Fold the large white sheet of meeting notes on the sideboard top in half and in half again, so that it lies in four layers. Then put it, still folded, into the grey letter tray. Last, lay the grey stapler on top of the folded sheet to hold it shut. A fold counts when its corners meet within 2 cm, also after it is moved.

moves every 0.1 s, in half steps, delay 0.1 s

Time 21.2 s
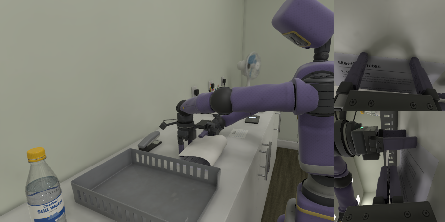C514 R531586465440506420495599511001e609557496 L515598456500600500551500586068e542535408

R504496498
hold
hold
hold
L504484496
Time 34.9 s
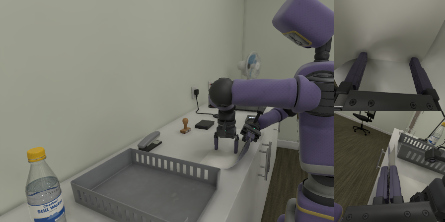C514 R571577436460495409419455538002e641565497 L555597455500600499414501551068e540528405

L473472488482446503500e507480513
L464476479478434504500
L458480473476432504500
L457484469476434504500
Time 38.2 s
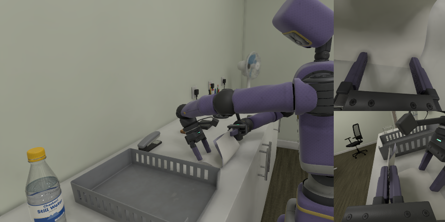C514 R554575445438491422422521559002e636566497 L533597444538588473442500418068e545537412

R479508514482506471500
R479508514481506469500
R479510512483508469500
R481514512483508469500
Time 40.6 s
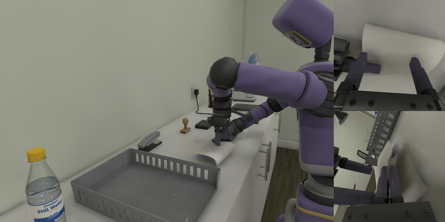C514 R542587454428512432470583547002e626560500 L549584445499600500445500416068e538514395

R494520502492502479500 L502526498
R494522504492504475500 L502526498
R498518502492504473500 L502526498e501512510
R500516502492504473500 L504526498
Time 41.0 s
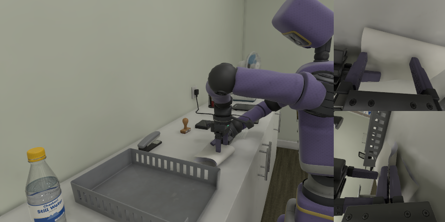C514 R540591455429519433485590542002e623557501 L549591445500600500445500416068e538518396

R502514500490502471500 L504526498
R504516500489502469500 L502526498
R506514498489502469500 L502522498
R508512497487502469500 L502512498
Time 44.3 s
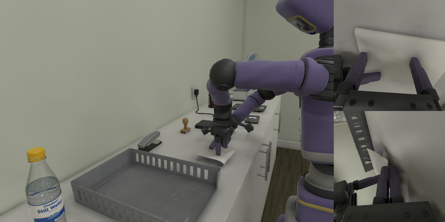C514 R540595455438536430522593529002e614544498 L549593445500600500446500416068e539515399

R504504498e490490473 Le509492509
Re490488471 Le509492509
Re488490471 Le509492507
Re490492475 L502496498e507494507
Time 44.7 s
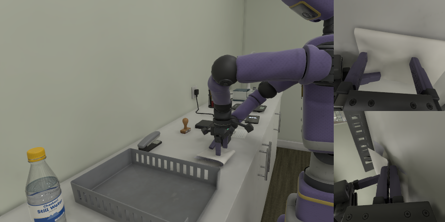C514 R540595455438536430522593529002e613542493 L549593445500600500445500416068e541512401

R502502498e490496479 Le506496505
Re493498485
hold
hold
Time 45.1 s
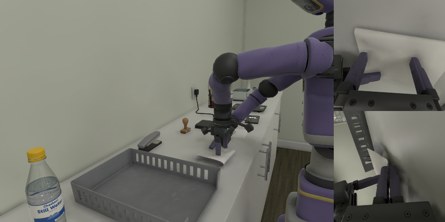C514 R540595455438536430522593529002e612540489 L549593445500600500445500416068e542510402

L523492486e495506486
L540488475500502500500e492502479
L530496479
L511508493
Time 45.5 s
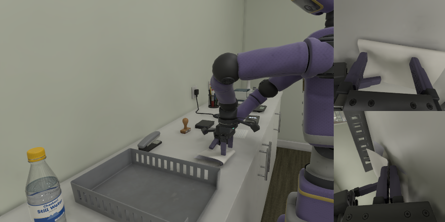C514 R540595455438536430522593529002e612540489 L554592442500600500445500417068e541511399

L504526500
L502536498
L502524498e504526500
L502506496e502516496
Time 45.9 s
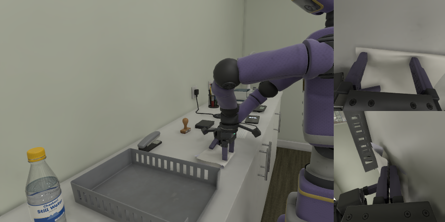C514 R540595455438536430522593529002e612540489 L554597442500600500445500417068e542515400

L499486488e495500484
L490468479e488484473
L477468462
L467480447
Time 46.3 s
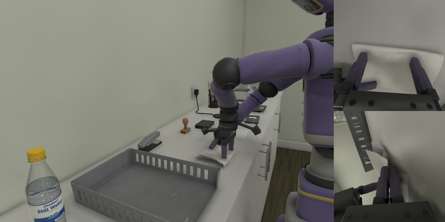C514 R540595455438536430522593529002e612540489 L553593439500600500445500417068e541514396

L476498458
L490512479
R504502498 L497526492
L500534496
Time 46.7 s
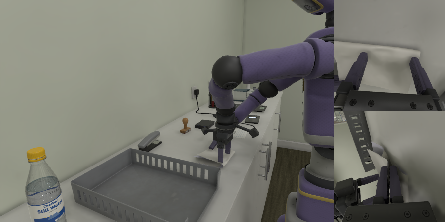C514 R540595455438537431522593529002e612540489 L548594432500600500445500417068e538512388

L500522498
L502504496e502512498
L501482494e499502488
L500460494500504504490
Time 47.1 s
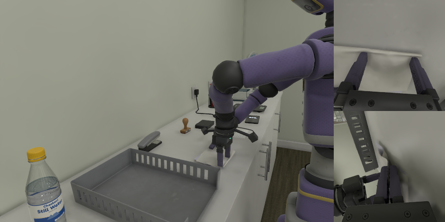C514 R540595455438536431522593529002e612540489 L548596432500600500445500417068e539515387

L496456496503526514494
L496462498506548526488
L496468498507558532500
L496472500507560532489
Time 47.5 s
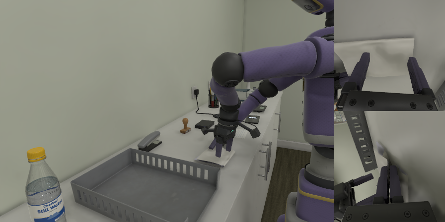C514 R540595455438536431522593529002e612540489 L547588431488599505426494433062e538510385

L496476502507562532500e499498484
L498482502507562532495e498510472
L498486500507560534500e499518468
L498492498505558536500e501524468
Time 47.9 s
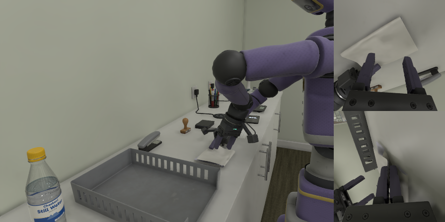C514 R540595455438536431522593529002e612540489 L546583432470593521407476472044e538509381

L499496492501554542500e505536465
L499498484498550548500e509546459
L502500474498548550500e516550452
L505502467498548550496e521546442
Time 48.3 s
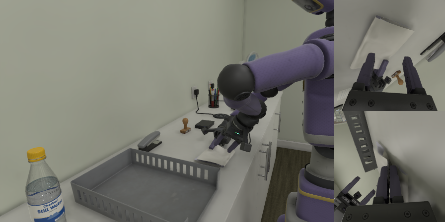C514 R540595455438537431522593529002e612540489 L545583430453580536416447509044e539517373

L509502463498548552500e529542433
L515502461498546550500e534536431
R503498492 L523504460499536542500e533528439
R505494486 L531506461501526532500e532522449
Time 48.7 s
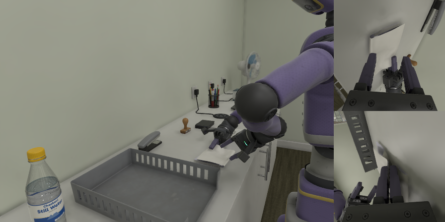C514 R540595455438537431522593529002e612540489 L547584421442562554449421535040e545526359

R504492474 L545508456502514520500e538524451
R505494461 L556510449505506510504e542524454
R508498447 L554514451506502505500e541522460
R511498435 L547518458506500505512e538522473
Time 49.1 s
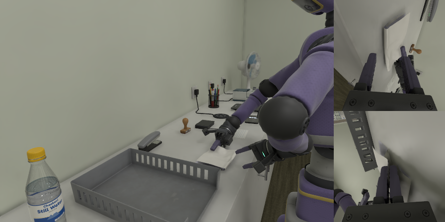C514 R541594448438537431522593530002e612540490 L557586411440553560463415537044e553531348

R512498431 L534526473e525522490
R517498434 L521534486502500502510
R522498446 L512542495
R525498458 L508546497
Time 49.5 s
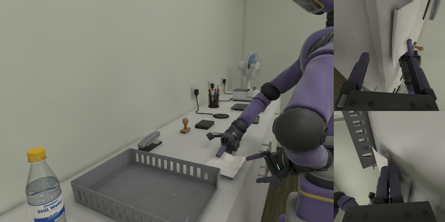C514 R544594432438537431522593530002e614544487 L564594405439549562465413535062e560538345

R529498467 L506528500
R530498471 L504508500
R530498475 L502500500
R532500475
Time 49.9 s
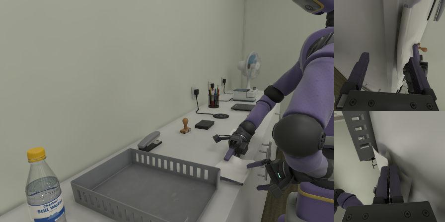C514 R550594426438537431522593530002e618547486 L564598405439549562465413535062e561540347

R532500477
R531498481
R519498490
R508500497
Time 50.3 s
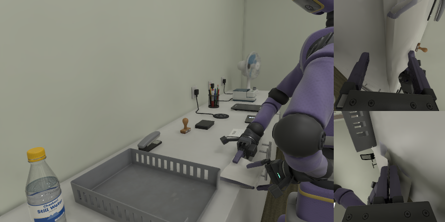C514 R555594422438537431522593530002e622549486 L564598405439550562465413535062e561540347

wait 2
R502498500
hold
R504498500 L502500502
R504498502
R504500502 L504500502
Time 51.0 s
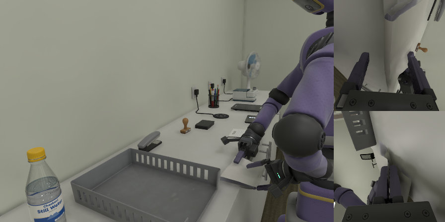C514 R556594422438537431522593530002e622549486 L564598405439550562465413535062e561540347

hold
hold
hold
L502496500502500502479
L502494502504500506460
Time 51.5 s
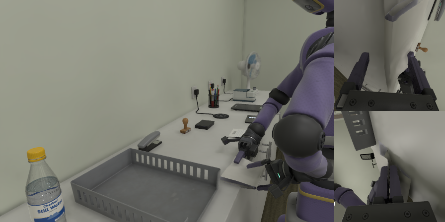C514 R556594422438537431522593530002e622549486 L564598405439549562465413535062e561540347

L502494502507500507460
L502494502507500507460
L500494500506500505460
L500494500506500505472
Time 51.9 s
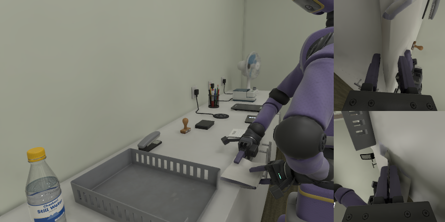C514 R556594422438537431522593530002e622549486 L564597406436543564469410531021e561541347

L502496500507500507500
R502498502500500500510 L502498502505500508500
R502494502500500500507 L502498502502500504500
R502488502500500500514
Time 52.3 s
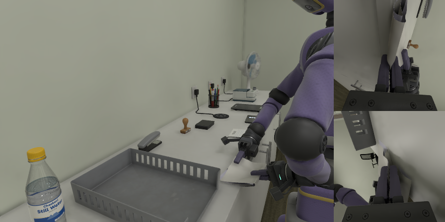C514 R556594422438537431522593530002e622549486 L564596406435538566474407527002e562542348

R502486502
R504488504502500500500
R515484515514502497500 L504500498
R526480526526502496500
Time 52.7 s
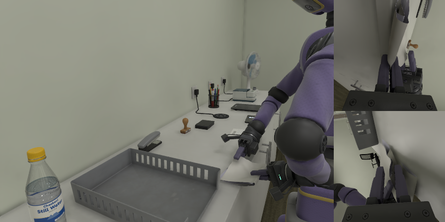C514 R556592423438539432523592532016e622548488 L564596406435538566474407527002e562542348

R531476532528502502500
R529476530529502508500
R527476530529502512500
R522478526527504514500
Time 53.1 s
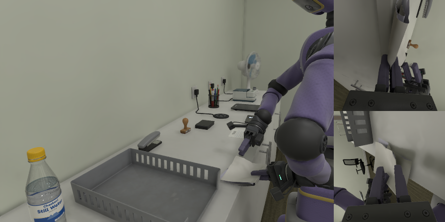C514 R563586430435552444521582553016e626540496 L564596406435538566474407527002e562542348

R513486517517502509500
hold
hold
hold
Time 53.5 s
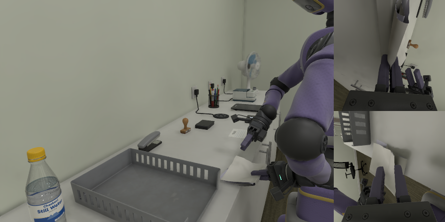C514 R564584432433553449518579559016e628538498 L564596406435538566474407527002e562542348

R510478521489500493500 L498468500509500507500
R516456545479498484500 L496438502515500515500
R518446553474498480500 L494426504518500519500
R516444553474498482504 L490424503518498519500
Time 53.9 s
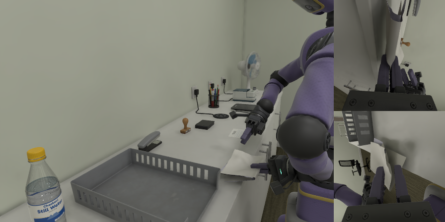C514 R566578438437553443524583551016e630532502 L563588406433529568480404521002e562541346

R514442553479498484500 L477420494515496517500
R512440553485500485511 L463418485513496513500
R510440553495500488500 L444434475511494511500
R508440551503500492508e506404500 L431454468509492507500
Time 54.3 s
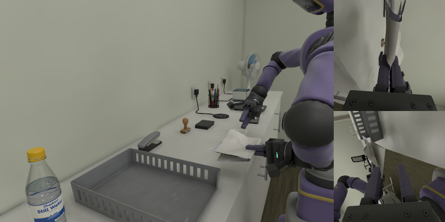C514 R569566450444552436534586539027e631511508 L556571404429515568489401510002e561532340

R508448544505500494500e522436498 L433474471504494504500
R509460533506500496500e532468499 L442488477500496500500
R509466531506500496500e534486499 L448496480498496498500
R507462536506500496508e538486499 L442498477498494498500
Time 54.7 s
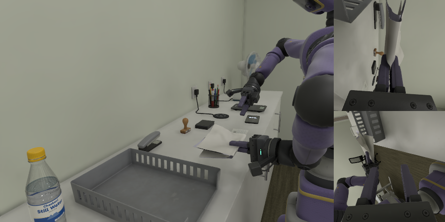C514 R570556459446556438537583543035e636496508 L542567399426512566491401508002e561521334

R508450544507500493500e544484496 L421498472498494498500
R508438549507500493508e544488494 L405500466498494496500
R508432551507500493500e542498495 L401506462496492494500
R508430551507500493508e532504495 L402514460494488495500
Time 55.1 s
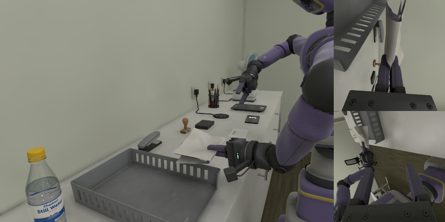C514 R572542471449563442541578548051e649494507 L521567391423516562488401510002e563514331

R508430551507500493500e520504496 L409520463496488494500
R506426552507500493508e508504499 L415528471495490492500
R506424552507500491500e496494500 L426538480493492491500
R505436542505498494500e490488501 L439548491491496489500
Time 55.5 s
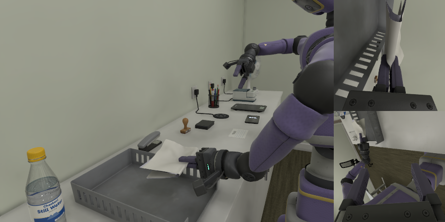C514 R573529481452569446545573551067e652495506 L504572385421521557483402512002e560515333

R504464520e490486499 L453558496489498489500
R502488504e492496501 L468562499489498487500
R502496498500500500500e494498500 L486556499491498487500
L498548500491500489500
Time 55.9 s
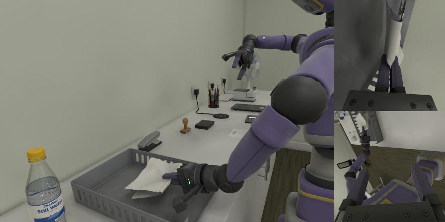C514 R573522485454571447547571553067e651493506 L494586385422533554473406519002e554523341

L502544498491500489500
R504500500 L502534500493500491500
L502516500
hold
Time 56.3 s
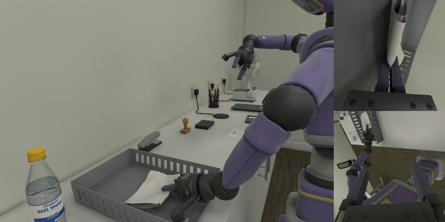C514 R573522485454571447547571553067e651493506 L493593384425540552467408523002e553526344

L504498500
hold
L500496500498498496510
L498490500493492491506
L496484502491488485518
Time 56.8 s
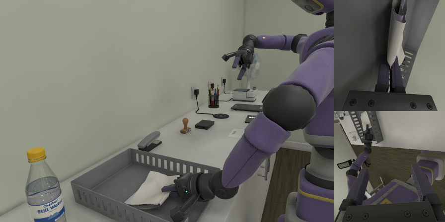C514 R573522485454571446547571553067e652493506 L493593384425543550465410524006e553526344

L496482504491486483500
L496484502491484483525
L496488500493482483500
L500492498493480483506
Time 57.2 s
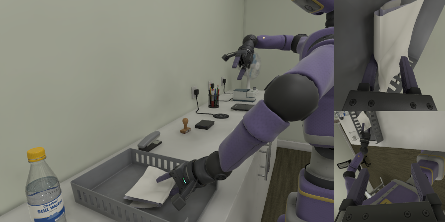C514 R573522485454571446547571553067e651493506 L492590385426557536449418525036e552520342

L509496493492478481500
L523500486492476479500
L536502479492476477500
L540500479492478479500
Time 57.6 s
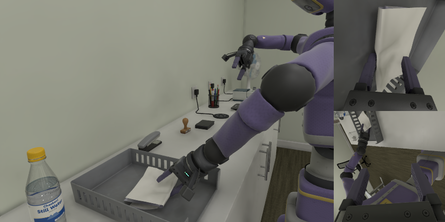C514 R573522485454571446547571553067e652493506 L495590383430568522435427520040e551516342

L531494485495480482500
L520478496497486488500
L515450509498492494500
L515426517500494498500
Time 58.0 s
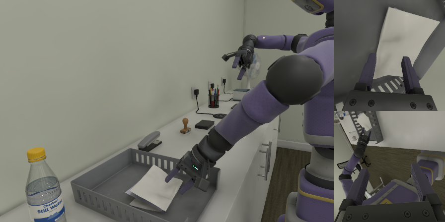C514 R573522485454571446547571553067e651493506 L501584382437577511425436513040e553512339

L516410519500496500500
L513418517
L507456509
L502488502
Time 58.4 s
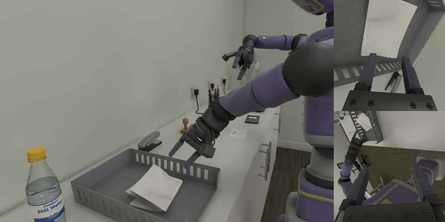C514 R573522485454571446547571553067e651493506 L504569385437577510424436512040e557508335

hold
hold
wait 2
L500496498
hold
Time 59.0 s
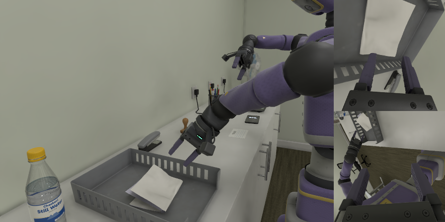C514 R573522485454571446547571553067e651493506 L503569385437577510424436512040e557508335

hold
L497478538500504502507
L494456577500510502514
L494448593500512502500
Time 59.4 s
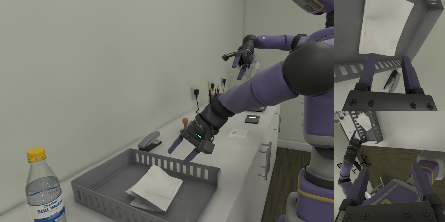C514 R573522485454571447547571553067e651493506 L502566390436576512425435514040e553507339

L494448591502512502521
L493450589502514502500
L493448589500514502506
L493450587500514502500
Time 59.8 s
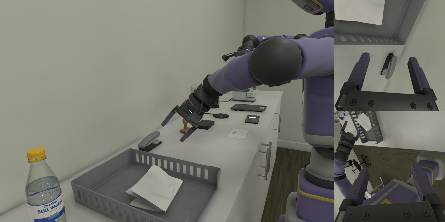C514 R573522485454571446547571553067e652493506 L500555410437576518427434521068e544504351

L493450585502514502500
L493450585502512502500e478474572
L493450585502512504500e482470574
L493452583502512504500
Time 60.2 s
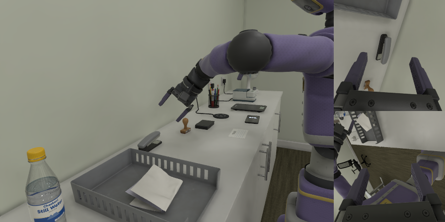C514 R573522485454571447547571553067e652493506 L498544430438575524430434527068e539498366

L493452581502512504500
L495454579502512504500
L495454579502512504500
L492454577502510504500
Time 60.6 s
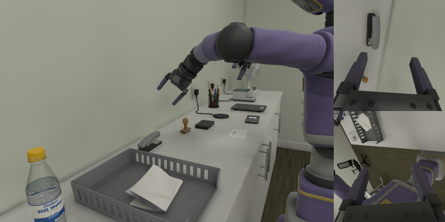C514 R573522486454571446547571553067e652493506 L497534448439573530435432533068e538494381

L494456571502510504500
L497472540
L499490510
hold
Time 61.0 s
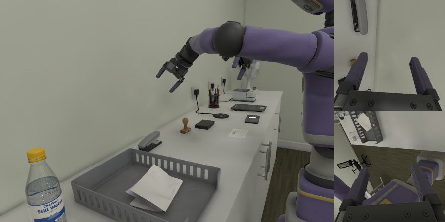C514 R573522486454571446547571553067e652493506 L495527461440572534438431536068e540492390

hold
hold
L502500496500502500500
R502502498 L502502496
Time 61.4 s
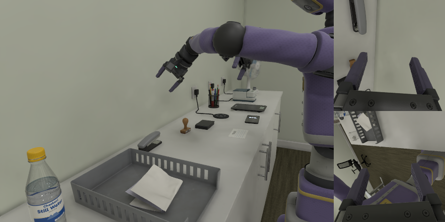C514 R573522486454571446547571553067e652493506 L495527461439572534438430536068e540493390

R500510496e490520505 L502510496e499524506
R500520496e491538507 L502522496e495544506
R502530496e491546507 L500534496e495556506
R502540496e492550505 L500542496e495560506
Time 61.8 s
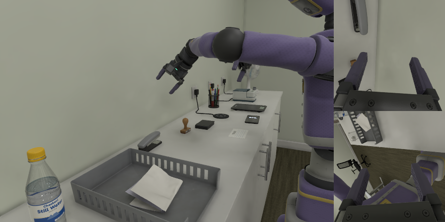C514 R573525486454571446547571553067e651497507 L495530461440572535438431536068e539497390

R502548498e490556505 L502548496e495566506
R502548498e490558505 L502548496e495566506
R502546496e490556505 L502544496e495562506
R502542496e490552505 L504542498e495558508
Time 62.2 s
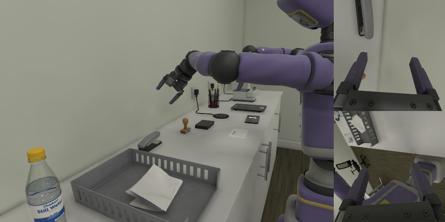C514 R573535486454571446547571553067e651510508 L495540461440572535438431536068e537511390

R502538496e490548505 L502540498e495554508
R500540496e490548505 L502542496500500498500e495554508
R500542498e490548505 L502542496e495554506
R502542498e490550505 L502540496e495556506
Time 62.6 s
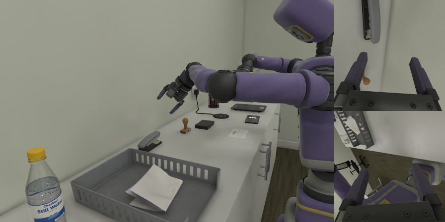C514 R573545486454571447547571553067e651521508 L495550461440572535438431537068e536523390

R502540496e490550505 L502540496e495556506
R502540496e490548505 L502540496e495552506
R502538496e490546505 L502540498e495552506
R502540496e490548505 L502540498e495554508
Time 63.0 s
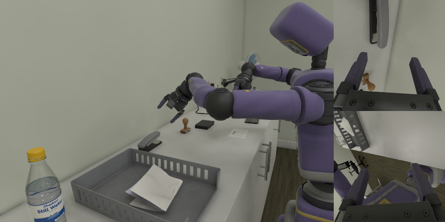C514 R573554486454571446547571553067e651532509 L495559461441573535437431537068e535534390

R502536498e490546505 L502536498e495552506
R502538498e490548505 L502538496e495554506
R502538496e490548505 L502538496e495554506
R502538496e490548505 L502536498e495554508
